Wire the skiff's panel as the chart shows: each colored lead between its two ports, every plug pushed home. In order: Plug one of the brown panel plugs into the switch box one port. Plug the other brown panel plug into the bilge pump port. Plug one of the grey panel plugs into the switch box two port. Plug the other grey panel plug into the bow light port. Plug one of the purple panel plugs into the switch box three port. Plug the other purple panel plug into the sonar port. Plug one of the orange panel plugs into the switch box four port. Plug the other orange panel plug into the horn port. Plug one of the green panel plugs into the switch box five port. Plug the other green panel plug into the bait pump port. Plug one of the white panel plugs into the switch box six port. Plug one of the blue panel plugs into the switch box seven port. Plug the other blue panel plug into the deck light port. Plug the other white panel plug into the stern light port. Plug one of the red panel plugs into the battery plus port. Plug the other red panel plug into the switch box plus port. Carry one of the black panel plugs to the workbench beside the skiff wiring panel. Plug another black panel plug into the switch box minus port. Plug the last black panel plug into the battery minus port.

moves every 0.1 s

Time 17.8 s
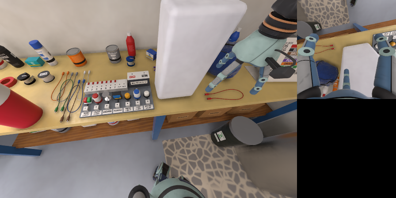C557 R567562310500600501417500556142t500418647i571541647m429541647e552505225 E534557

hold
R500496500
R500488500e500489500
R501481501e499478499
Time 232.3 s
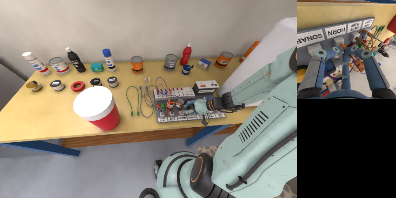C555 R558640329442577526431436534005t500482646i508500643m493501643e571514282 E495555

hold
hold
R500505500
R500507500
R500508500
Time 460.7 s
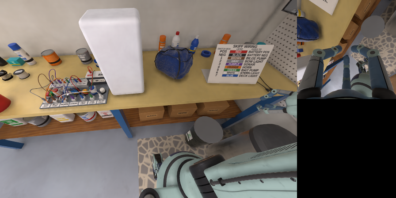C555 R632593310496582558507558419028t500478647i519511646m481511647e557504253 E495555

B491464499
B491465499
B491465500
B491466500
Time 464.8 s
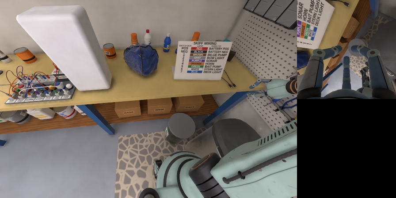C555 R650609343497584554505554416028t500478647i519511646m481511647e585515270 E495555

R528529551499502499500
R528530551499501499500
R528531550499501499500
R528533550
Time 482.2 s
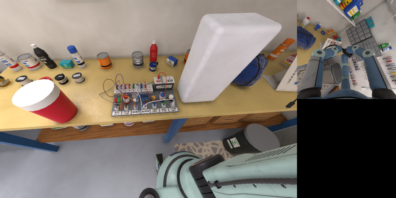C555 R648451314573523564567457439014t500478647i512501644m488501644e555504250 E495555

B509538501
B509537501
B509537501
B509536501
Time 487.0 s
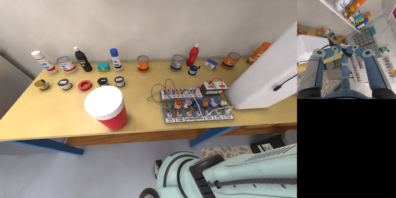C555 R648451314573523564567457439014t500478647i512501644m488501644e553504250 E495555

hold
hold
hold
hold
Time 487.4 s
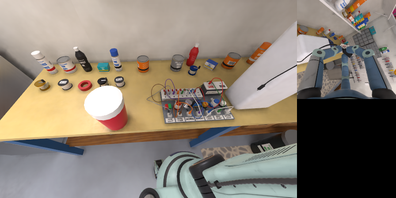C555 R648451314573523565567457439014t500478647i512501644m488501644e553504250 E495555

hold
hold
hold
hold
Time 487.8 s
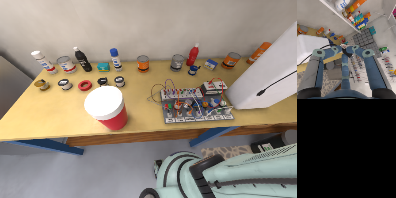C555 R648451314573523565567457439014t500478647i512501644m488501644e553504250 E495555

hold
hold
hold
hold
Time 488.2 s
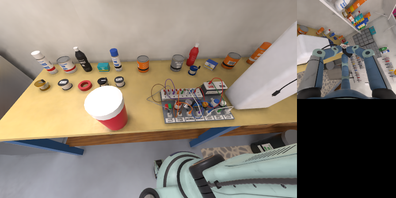C555 R648451314573523565567457439014t500478647i512501644m488501644e553504250 E495555

hold
hold
hold
hold
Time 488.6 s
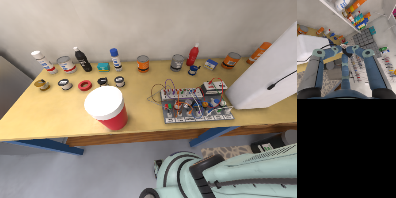C555 R648451314573523564567457439014t500478647i512501644m488501644e553504250 E495555

hold
hold
hold
hold
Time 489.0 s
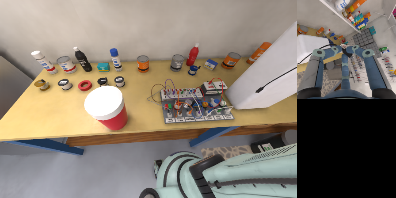C555 R648451314573523565567457439014t500478647i512501644m488501644e553504250 E495555

hold
hold
hold
hold
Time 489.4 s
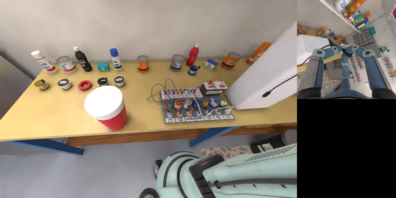C555 R648451314573523565567457439014t500478647i512501644m488501644e553504250 E495555

hold
hold
hold
hold
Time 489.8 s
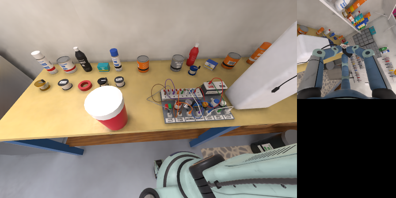C555 R648451314573523564567457439014t500478647i512501644m488501644e553504250 E495555

hold
hold
hold
R499500501
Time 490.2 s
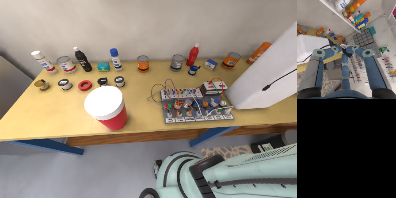C555 R648451314573523564567457439014t500478647i512501644m488501644e553504250 E495555

R496500503500499500500
R492499507500497500500
R486499514500495500500
R479499521501493500500
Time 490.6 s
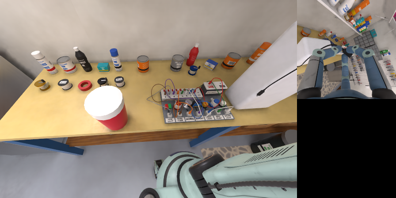C555 R644450319570523568570457443014t500478647i512501644m488501644e552504250 E495555

R470499528501490500500
R463498533501487500500
R458498537500485500500
R455498540500484500500
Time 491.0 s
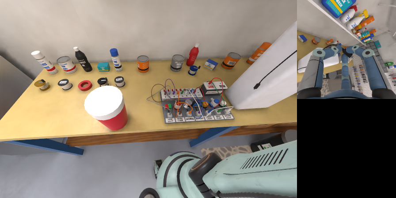C555 R627450334555522580579457457014t500478647i512501644m488501644e550504249 E495555

R452498541501483500500
R451499539501482501500
R449500536501482501500
R447500533500482501500
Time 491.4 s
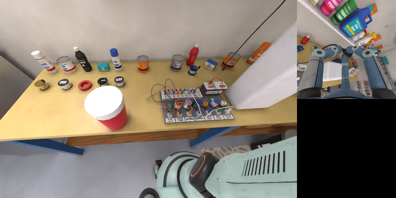C555 R605449351534521592588459477014t500478647i512501644m488501644e550504250 E495555

R444500529500482501500
R443501526500483501500
R442503523500483501500
R441503520500482502500
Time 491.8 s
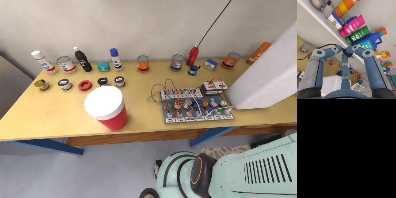C555 R580450362511522597592460499014t500478647i512501644m488501644e551504250 E495555

R440503517500482502500
R439504516499482502500
R438505514499482501500
R438506512499482501500
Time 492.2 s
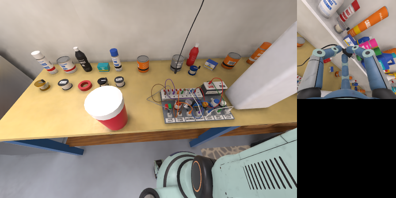C555 R552452368486523596590462522014t500478647i512501644m488501644e551504252 E495555

R438506510499483502500
R439507509499483502500
R438509509498483502500
R439512509497484501500
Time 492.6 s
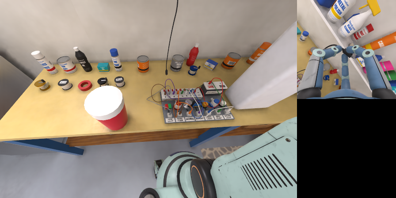C555 R525456372463525590583465544014t500478647i512501644m488501644e550504257 E495555

R440515509497485501500
R441519510496485501500
R444524511495486501500
R447529512494488500500
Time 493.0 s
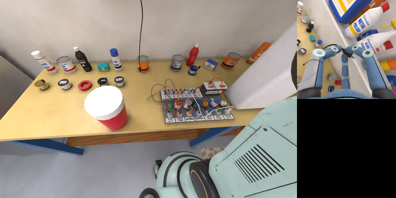C555 R500465376447530579573469561014t500478647i512501644m488501644e547506265 E495555

R452536513492489499500
R458542514491491498500
R466549515490493498500
R473554515489495497500
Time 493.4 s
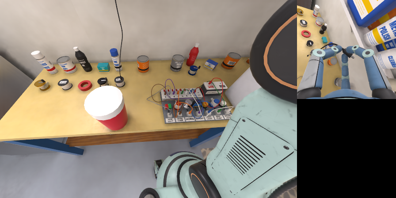C555 R483484382439542567564476573014t500478647i512501644m488501644e543508272 E495555

R480559515488496496500
R485561516487497496500
R490562518487499496500
R493564519487500496500
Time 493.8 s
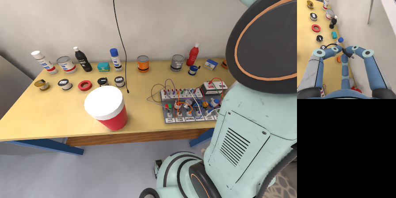C555 R477512389440557556561487578014t500478647i512501644m488501644e540511278 E495555

R498564520487501496500
R503562520488502496500
R510561519488502496500
R516560518487503496500
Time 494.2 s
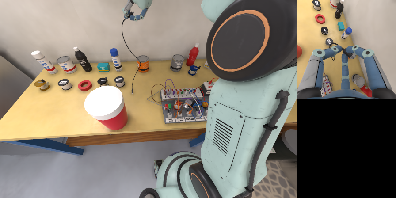C555 R479539398445570545562498578014t500478647i512501644m488501644e538516287 E495555

R525557517486505497500
R532554515486507497500
R539552512486508497500
R543549510485508498500
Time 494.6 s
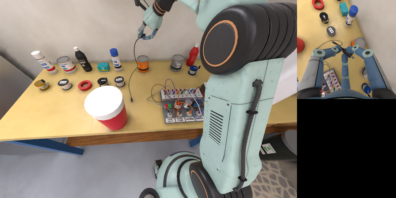C555 R494563403452581534570512570014t500478647i512501644m488501644e540521296 E495555

R548547508485508499500
R549545507485509499500
R550544506485509500500
R552544505485509500500
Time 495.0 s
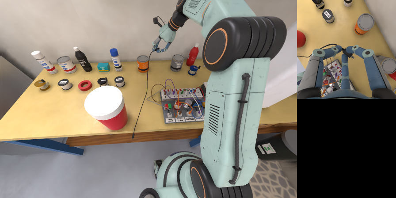C555 R516583406455587521578526556014t500478647i512501644m488501644e547527304 E495555

R553543505486510501500
R553543504487510501500
R552543504487510501500
R552543504487510502500
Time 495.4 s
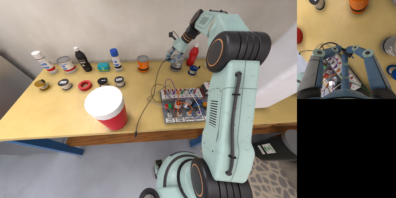C555 R539602407456589510585538537014t500478647i512501644m488501644e556536314 E495555

R552544503489509502500
R552545503490509502500
R551546502491509502500
R550546502492509502500
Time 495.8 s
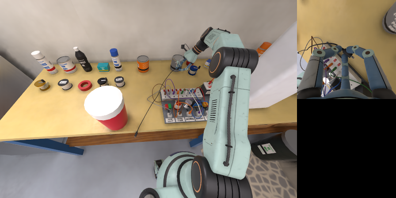C555 R562622408453588503587546519014t500478647i512501644m488501644e568551322 E495555

R547548501493508502500
R543548501494507502500
R536545500495506501500
R529539500496505501500
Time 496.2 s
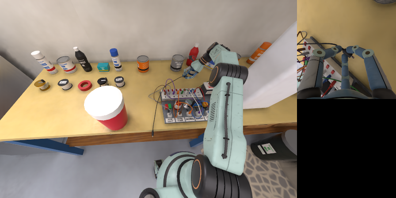C555 R579642408451587500587549506014t500478647i512501644m488501644e579570328 E495555

R516524500
R505508500
hold
hold
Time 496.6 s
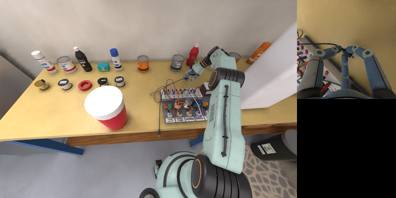C555 R582646408450587500587550505014t500478647i512501644m488501644e582576329 E495555

hold
hold
R506511500500501500500
R510520499499502500500
R509519500
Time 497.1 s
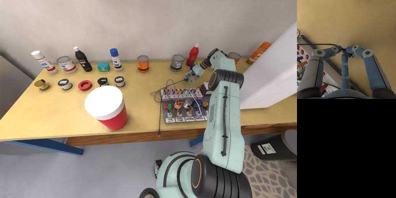C555 R584651408450587500587550503014t500478647i512501644m488501644e584580329 E495555

R505511500
R501505500
R500503500
hold
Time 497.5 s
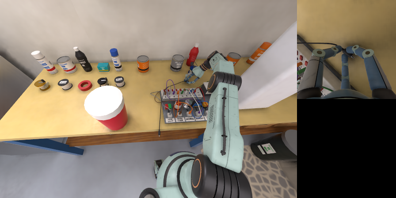C555 R585654408450587500587550503014t500478647i512501644m488501644e584582329 E495555

hold
hold
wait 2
R500497500
R499492500
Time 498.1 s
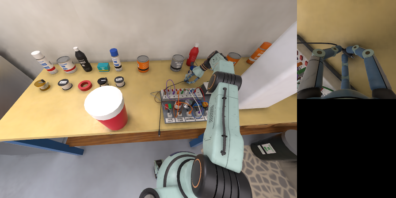C555 R585653408450587500587550503014t500478647i512501644m488501644e584582329 E495555

R498486501501500500500
R497480501
R496472501502500499500
R494466501503499499500
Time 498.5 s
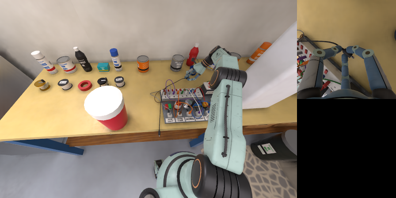C555 R583643408451587502587549504014t500478647i512501644m488501644e583575328 E495555

R491461501504498498500
R489459501504498498500
R487458501504498498500
R485460500505498498500
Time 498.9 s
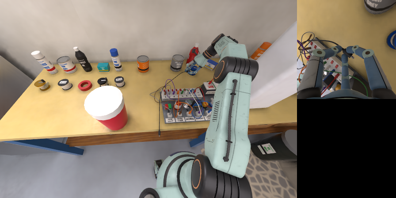C555 R578625409454588506588546510014t500478647i512501644m488501644e579561324 E495555

R482460500506497498500
R480460500506496498500
R478462500506496497500
R478463499507496497500
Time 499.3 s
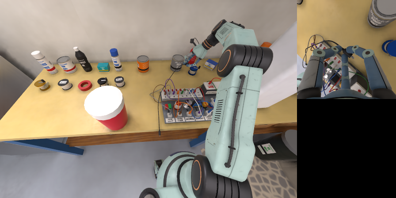C555 R570609409457589513589541519014t500478647i512501644m488501644e573548319 E495555

R476462499508496497500
R475463499508496497500
R474465499508495497500
R473465498509495497500
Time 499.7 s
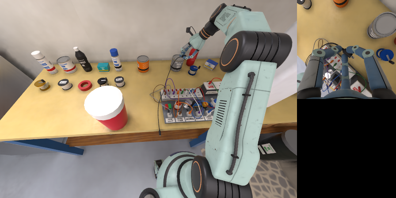C555 R559593409460589521590533530014t500478647i512501644m488501644e566536312 E495555

R472466497509495498500
R471466497508495498500
R471468497508494498500
R470469497509494498500
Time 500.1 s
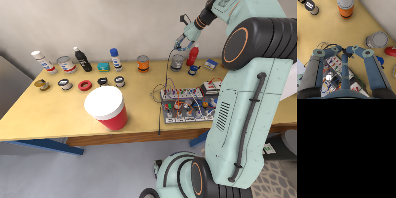C555 R546578408461587529588526541014t500478647i512501644m488501644e559527304 E495555

R468470496509494498500
R467471495508494498500
R467472495508494499500
R466473495508494499500
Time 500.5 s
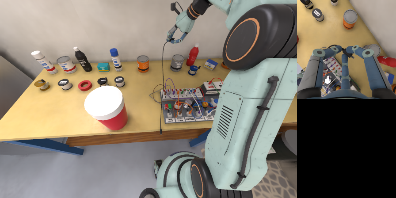C555 R532566406460584536584517551014t500478647i512501644m488501644e553521297 E495555

R466474494508494500500
R465475494508494500500
R464476494507493500500
R464477493507493500500
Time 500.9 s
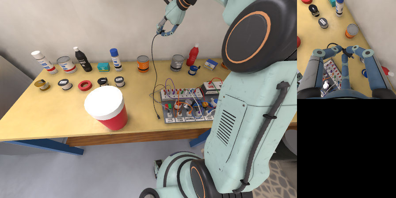C555 R516555403457580542579511561014t500478647i512501644m488501644e548518292 E495555

R464477493507493500500
R464477492507493500500
R463478492507493501500
R463479493507493501500
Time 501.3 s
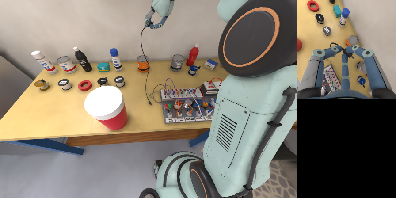C555 R500545400453576545572504569014t500478647i512501644m488501644e544516288 E495555

R466480494507494501500
R469482494507494502500
R475485494505495502500
R481488496504496501500
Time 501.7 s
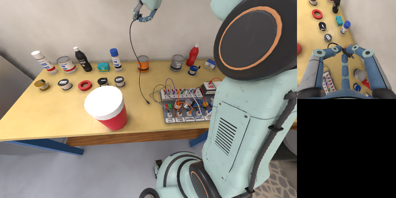C555 R487537398448571548566498575014t500478647i512501644m488501644e541515286 E495555

R487492498
R491496499502499501500
R496498499
R499499499
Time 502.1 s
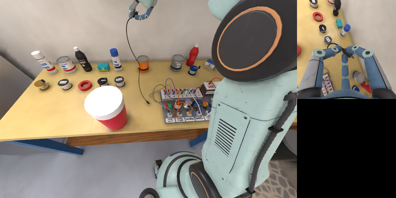C555 R484535397447569549565497576014t500478647i512501644m488501644e540515286 E495555

hold
hold
hold
hold
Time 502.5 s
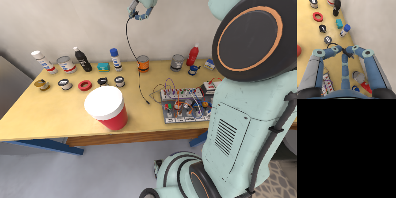C555 R484535397447569549565497576014t500478647i512501644m488501644e540515286 E495555

hold
R500500500500500499500
hold
hold
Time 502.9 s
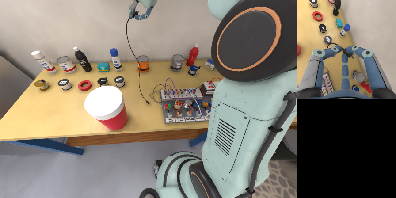C555 R484535397447570549565496576014t500478647i512501644m488501644e540515286 E495555

hold
hold
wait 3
R499498500500499500500
R496496499501499501500
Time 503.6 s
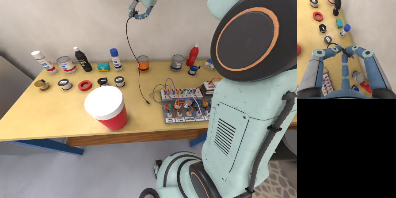C555 R483535397447569549565496576014t500478647i512501644m488501644e540515286 E495555

R492494498502498501500
R489491497502498501500
R486488497503498501500
R485486497503497501500
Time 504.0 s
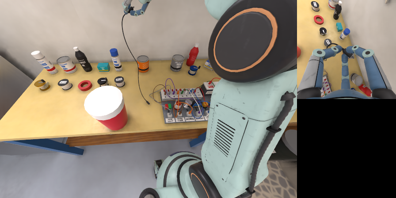C555 R478530396444567550562494578014t500478647i512501644m488501644e538515286 E495555

R485485496503496501500
R485486496504497502500
R484485496504497502500
R485484496504497502500
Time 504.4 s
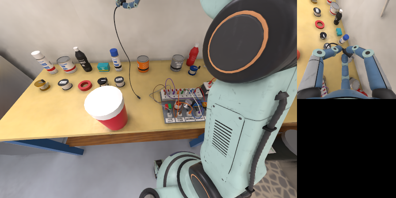C555 R471524394441563550559491581014t500478647i512501644m488501644e537516286 E495555

R486485496504497502500
R486484496504497502500
R488485496503498502500
R490487497503498501500
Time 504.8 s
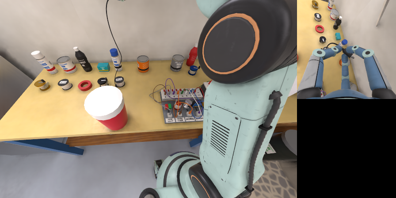C555 R466517393437559551556488582014t500478647i512501644m488501644e535516287 E495555

R492491497
R495495498501499501500
hold
hold
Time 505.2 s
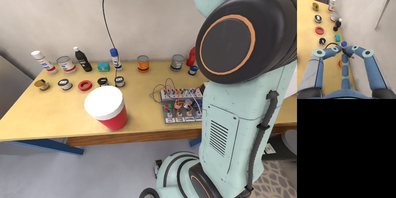C555 R464515392436558551555487583014t500478647i512501644m488501644e534516287 E495555

hold
hold
hold
hold
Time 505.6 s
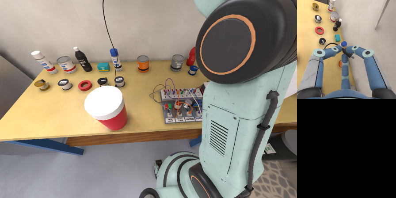C555 R464515392436557551555487583014t500478647i512501644m488501644e534516287 E495555

hold
hold
hold
hold
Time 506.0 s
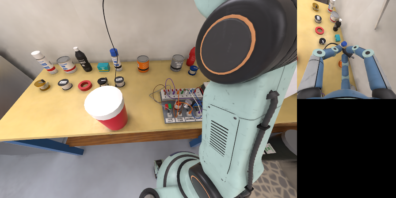C555 R464515392436557551555487583014t500478647i512501644m488501644e534516287 E495555

hold
hold
hold
hold
